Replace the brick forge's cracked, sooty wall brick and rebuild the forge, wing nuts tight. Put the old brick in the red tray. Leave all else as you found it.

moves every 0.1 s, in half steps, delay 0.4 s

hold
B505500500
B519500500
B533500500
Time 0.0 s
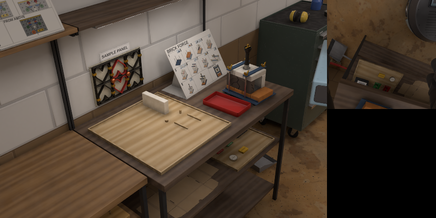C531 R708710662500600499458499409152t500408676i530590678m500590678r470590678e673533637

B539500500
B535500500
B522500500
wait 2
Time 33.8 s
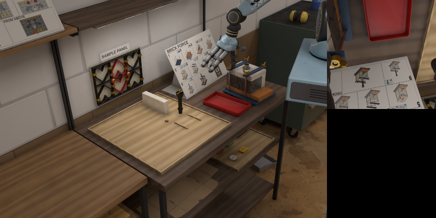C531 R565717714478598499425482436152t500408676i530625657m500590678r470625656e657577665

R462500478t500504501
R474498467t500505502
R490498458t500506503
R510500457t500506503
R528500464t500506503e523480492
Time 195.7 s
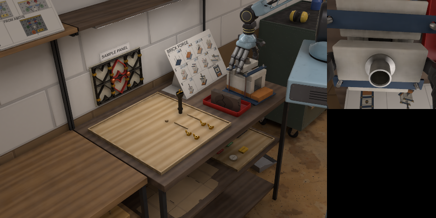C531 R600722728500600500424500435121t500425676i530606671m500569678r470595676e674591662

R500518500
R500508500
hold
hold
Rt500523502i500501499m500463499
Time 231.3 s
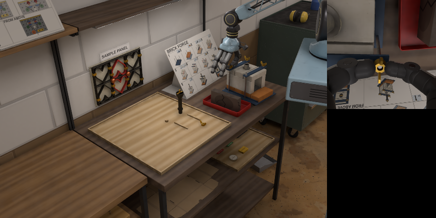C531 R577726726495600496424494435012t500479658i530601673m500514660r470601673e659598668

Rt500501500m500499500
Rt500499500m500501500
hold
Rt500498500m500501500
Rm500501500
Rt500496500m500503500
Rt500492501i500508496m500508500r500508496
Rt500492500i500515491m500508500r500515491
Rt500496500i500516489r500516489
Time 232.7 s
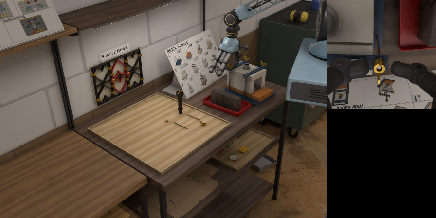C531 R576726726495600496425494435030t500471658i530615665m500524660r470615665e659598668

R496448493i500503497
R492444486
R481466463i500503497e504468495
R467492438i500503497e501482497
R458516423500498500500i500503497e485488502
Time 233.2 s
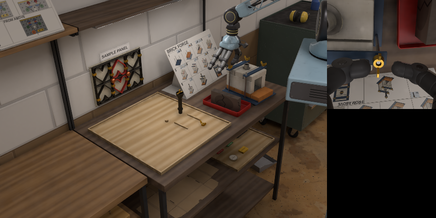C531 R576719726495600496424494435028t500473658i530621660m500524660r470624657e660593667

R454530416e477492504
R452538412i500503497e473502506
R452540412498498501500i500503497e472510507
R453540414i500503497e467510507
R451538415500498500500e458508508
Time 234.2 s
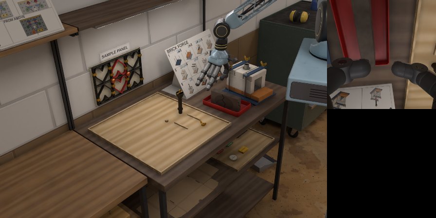C531 R555728688496600497426495433028t500473658i530616665m500524660r470624657e650588668

R452540412500498500500e440530504
R452540412e436532502
R455542417500498500500i500502498e440534500
R462546430e449538499
R471550445498498501500
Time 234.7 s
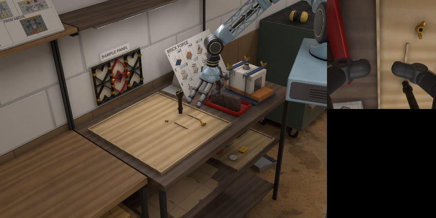C531 R543739664496600496427494432028t500473658i530623659m500524660r470624657e635593670

R484546468
R494536485
R499518498
hold
R500500500i500503497
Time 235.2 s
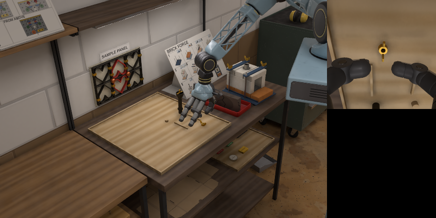C531 R533752645496600496428494431028t500473658i530623659m500524660r470624657e619603670

hold
R500502500
R500516500
R502530499e495528499
R501536497e499536498
R500532500
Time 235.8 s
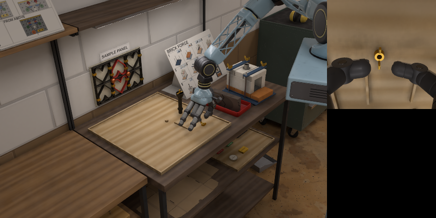C531 R532755644496600495428494431028t500473658i530623659m500524660r470624657e617607669

R500520500
hold
hold
Rt500501501i500502498m500498500
Rt500505500m500495500
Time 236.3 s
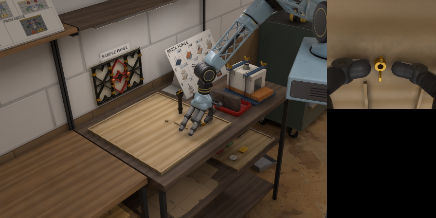C531 R533763644496600495428494431028t500473658i530622659m500524660r470624657e616613669

hold
Rm500495500
Rt500503500m500495500
Rt500503500m500495500
Rm500495500
Rt500503500m500495500
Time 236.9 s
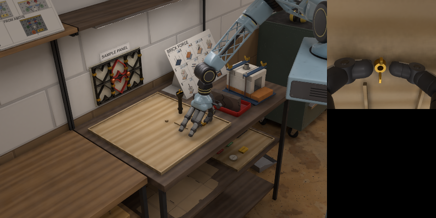C531 R533763644496600496428494431019t500477657i530621660m500520660r470624657e616613669

Rt500499500m500498499
Rt500501499i500500499m500496497r500495504
R500498500i500496503r500493506
R500488500t500504499i500494505m500495498r500492506
R501474502i500495504r500492506
R504456502r500492506e508466502
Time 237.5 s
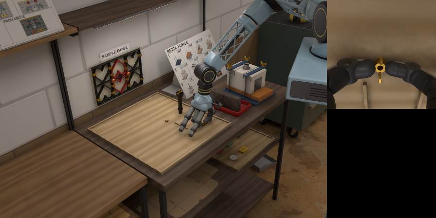C531 R532763644496600495428494431013t500479658i530621661m500515660r470623658e616613669

R509442508i500498501r500492505e521454504
R527432526i500498501r500492505e544444505
R545432543r500492505e565440504
R561438558500502500500i500496503r500493504e574442501
R569450564i500494503r500493504e572452498
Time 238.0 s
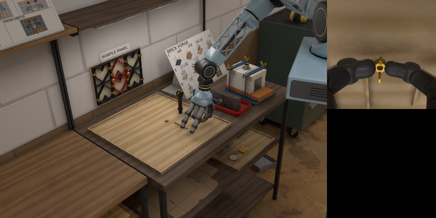C531 R533756645496600496428494431012t500480658i530613667m500515660r470613666e617609669

R571458568499502498500e576460496
R572462569i500499500e577464493
R575462570500504500500i500496502e575466490
R574462568i500495503e575468487
R572462569e570472485
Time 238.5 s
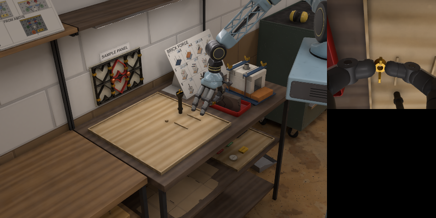C531 R547740658495600496428494431012t500480658i530607671m500515660r470602673e633593670

R572462569499502498500e564474484
R572462569e563476482
R572462569500502500500e563480480
R574462568500504500500e560482480
R571462568e555484480
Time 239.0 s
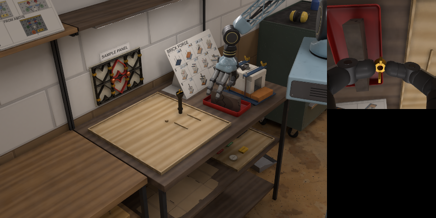C531 R567729678495600496426494433012t500480658i530601673m500515660r470600674e654584667

R565466562e547490482
R557474555502502499500e538494485
R541488539
R527502524
R511506512
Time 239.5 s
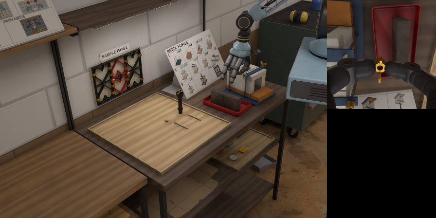C531 R587719697495600496425493434012t500480658i530601674m500515660r470600674e672579662

hold
hold
hold
R500512500
R503524501
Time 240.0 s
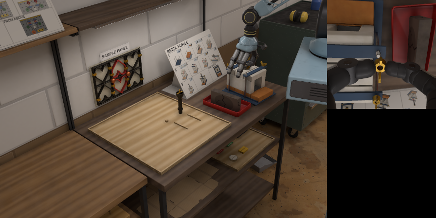C531 R595717705495600496424494435012t500480658i530600674m500515660r470600674e678579659

R500526500
R500520500
R500518500e499516503
R500516500e499516503
R500514500e501512502
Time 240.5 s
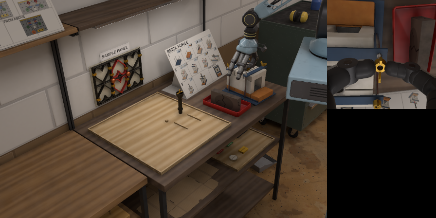C531 R595721705495600496424494435012t500480658i530600674m500515660r470600674e677580660

R500512500
hold
hold
Rt500502499m500496499
Rt500501500m500499500
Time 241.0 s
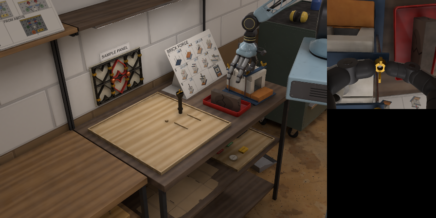C531 R595725705495600496424494435012t500480658i530600674m500515660r470600674e677584661

Rt500499500m500501500
hold
Rt500499500m500501500
Rt500498500m500501500
Rt500496500m500503500
Rt500492500i500508495m500509500r500508496
Ri500516490r500515491
Rt500497500i500516490m500506500r500516490
Ri500515489r500515489
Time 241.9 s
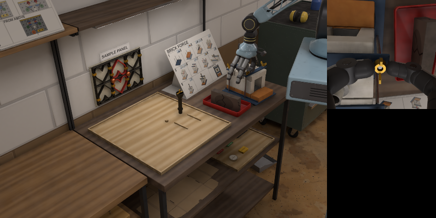C531 R595726705495600496424494435015t500478658i530600674m500516661r470600674e676585661

Rt500502500i500510492r500511491
R500498500i500507494r500508493
R500486500r500505496
R499474498i500502498
R493468492
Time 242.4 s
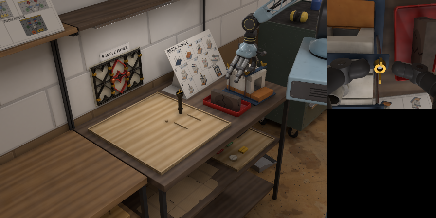C531 R595726705495600496424494435030t500472658i530617664m500525661r470616664e676585661

R481470483500500504500i500501499
R465472471500502509500e512488493
R454472464501502511500
R444468454502500512500
R437466451502500515500e503480494
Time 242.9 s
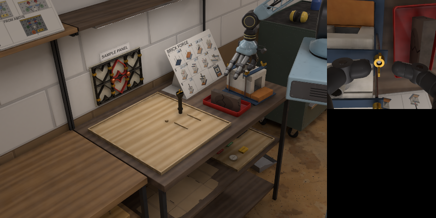C531 R595721704495600497424494435028t500473658i530624658m500525661r470625657e677581660

R443468452501502513500e501484495
R455474461501502511500e498486497
R465480471500500509500
R475486480500500507500
R487494489
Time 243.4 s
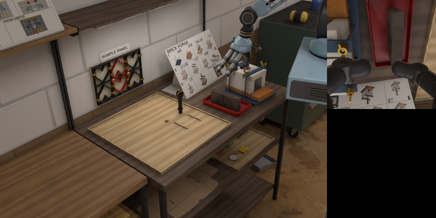C531 R581713694485599499425488435028t500473658i530624657m500525661r470625657e677575659

R496498498
hold
hold
Rt500499501
Rt500492508m500507507
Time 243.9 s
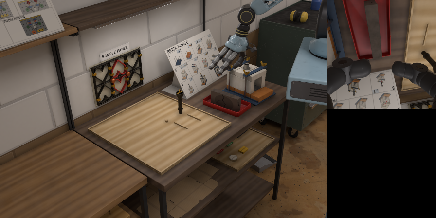C531 R573708687478598500425483436028t500473658i530624657m500525661r470625657e677572658

Rt500474518m500528517
Rt500450520m500551519
Rt500444512m500557510
Rt500456502
Rt500478497m500520497
Rt500490497
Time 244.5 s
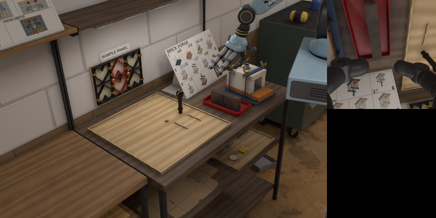C531 R573708687478598499425483436043t500466665i530624657m500533668r470625657e677572658

hold
R500502500
R503518501
R504534502
R501538502e498528508
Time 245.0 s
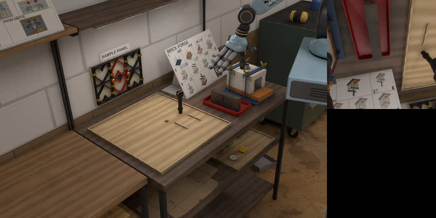C531 R573708687478598499425483436152t500410677i530624657m500590678r470625657e677572658

R499534503e498528508
R501520513
R501506525
R502500529
R508500526
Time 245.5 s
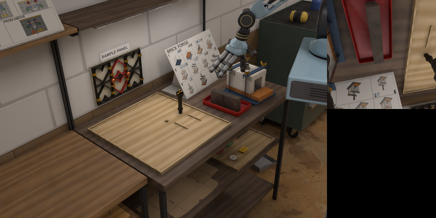C531 R573714687478598499425483436152t500407676i530624657m500591678r470625657e676576659

R516500523
R524500518e518508495
R529500511t500496498e523504492
R532500503e526500490
R530500492t500495498
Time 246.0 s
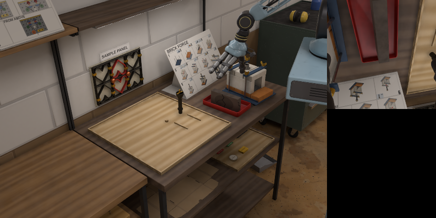C531 R574717693478598499425483436152t500409677i530624657m500591678r470625657e676580660

R528500484t500495498
R523502475t500496498
R518502471
R507500468
R498500469t500501500
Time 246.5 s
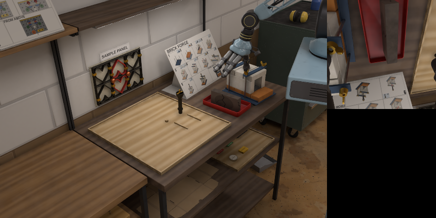C531 R580717695478598499425483436152t500408676i530624657m500591678r470625657e681581658

R489500469t500503501e496494500
R482500473t500505502e490496503
R475500480t500506503e483498507
R469500486t500506503e480502509
R467500498t500506503e476506511
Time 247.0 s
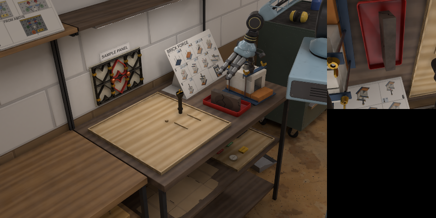C531 R584717688478598500425483436152t500402673i530624657m500591678r470625657e683577657

R468500512e479512512
R474500524t500504502
R483500531
R491498533
R499500531
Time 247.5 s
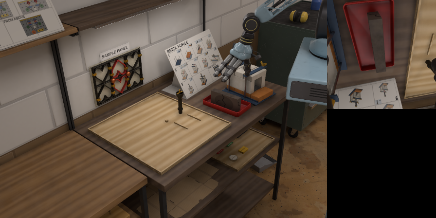C531 R576717684478598499425483436152t500407676i530624657m500591678r470625657e677577659

R507500528t500498499
R515500526t500497499
R522500518t500495498
R526500513e521504493
R531500505t500493497e525504491
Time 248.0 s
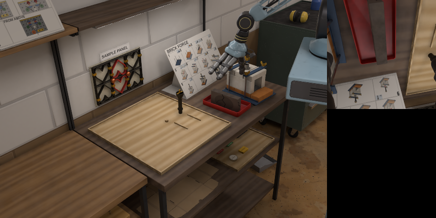C531 R573717691478598499425483436152t500412678i530624657m500591678r470625657e675580661

R532500496t500493497e524496489
R529500486t500493496e524494489
R524500477t500494497e517488490
R518502471e516486491
R513502470t500498499
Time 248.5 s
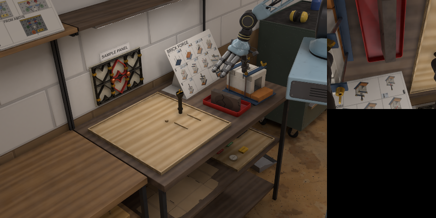C531 R578717696478598499425482436152t500411678i530624657m500591678r470625657e680581659

R501500469t500501500
R492500470t500503501
R483500470t500505502
R477500476t500505503
R471500482t500506503
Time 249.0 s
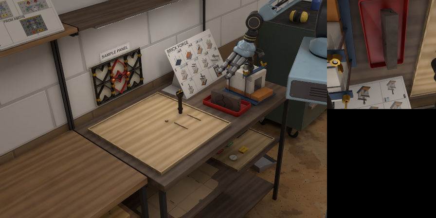C531 R584717691478598500425483436152t500402673i530624657m500591678r470625657e684579657

R466500492t500507504e478506510
R466500508e481514511
R472500520t500506503e481516511
R482500529e491514508
R488500532
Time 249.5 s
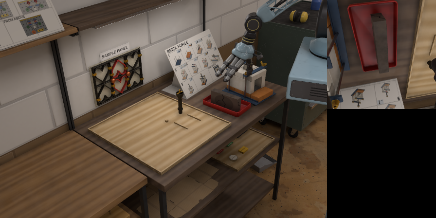C531 R580717684478598500425483436152t500403674i530624657m500591678r470625657e680576658

R497500532
R503500530t500499499
R512500525t500497498
R519500521t500495498
R524500514t500494497
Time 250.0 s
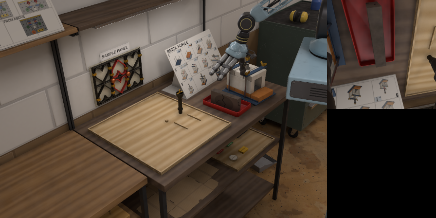C531 R573717689478598499425483437152t500411678i530624657m500591678r470625657e676579660

R528500509t500493497e523504492
R530500499t500493497e526502490
R531502489t500493497
R528502480t500494497
R522502474t500495498
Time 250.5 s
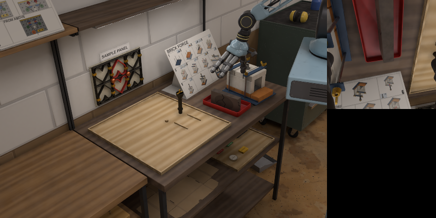C531 R576717695478598499425482436152t500412678i530624657m500591678r470625657e678581660

R513500470
R503500468t500499500
R494500469t500503501e499492498
R488500470t500506502e498500501
R481500474t500507503e487498505
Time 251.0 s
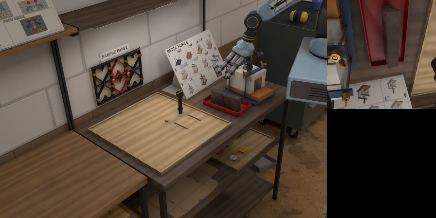C531 R583717692478598500425483436152t500403674i530624657m500591678r470625657e684579657

R475500480t500507503e483498507
R466502489t500507503
R464500502t500507503
R469500515t500506503
R478500526
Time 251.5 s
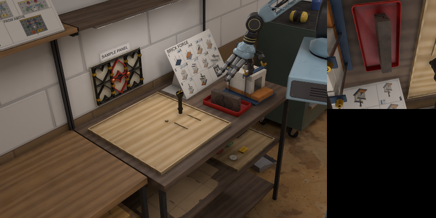C531 R581717685478598500425483436152t500403674i530624657m500591678r470625657e681577657

R486500531
R493500532t500500501
R502500531t500498500e505516501
R508500526t500497499e509514500
R509498516t500496498
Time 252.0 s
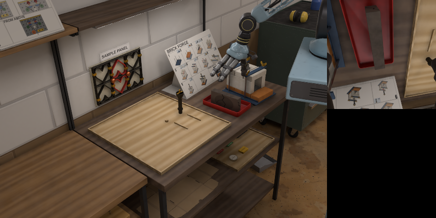C531 R574718687478598499425483437152t500410677i530624657m500591678r470625657e676578660

R503500505t500495497
Rt500494497
Rt500493497
R504500502t500493497
R511500507t500493497
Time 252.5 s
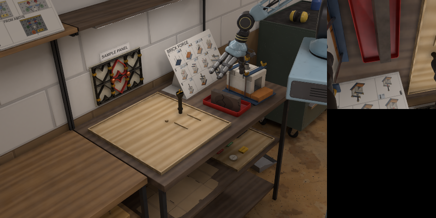C531 R574718694478598499425482436152t500412678i530624657m500591678r470625657e676581660

R520498511t500494497
R528500509t500494497
R532500503t500496497
R530500492e522494490
R528500484e524496489
